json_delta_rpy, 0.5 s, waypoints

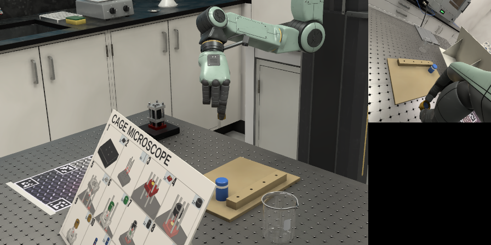R 475 14 139, 2 2 -100, 71 71 3, 8, tips 19 36 149, 21 73 150, 8 53 80, -13 49 72. Camera 1519 1018 660, -63 -69 -36, -73 68 -3

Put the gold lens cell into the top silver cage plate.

{"arm": {"position": {"x": 5.6, "y": -186.2, "z": -1.4}, "rotation": {"roll": -0.7, "pitch": 0.4, "yaw": -32.0}, "grip": 0.00, "thumb": {"thumb_x": 0.2, "thumb_y": 5.1, "thumb_z": -1.1}, "index": {"index_x": 1.0, "index_y": -5.8, "index_z": -1.8}, "middle": {"middle_x": 0.0, "middle_y": -0.1, "middle_z": -0.2}, "ring": {"ring_x": 0.0, "ring_y": 0.0, "ring_z": -0.1}}}
